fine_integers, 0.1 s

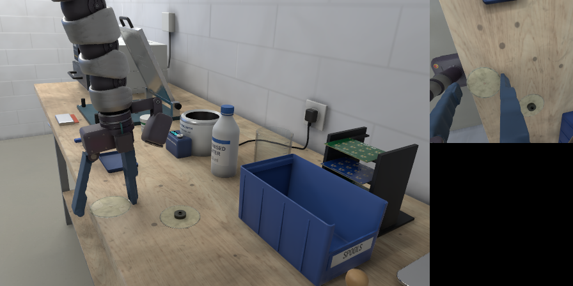R 512 131 12, 10 -1 -100, 100 0 10, 100. Camera 321 -526 416, 50 79 -37, 85 -52 4
51240,13078,1203,21663,21704,1009,10046

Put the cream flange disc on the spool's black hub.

50853,13028,1103,21331,21380,1659,10044
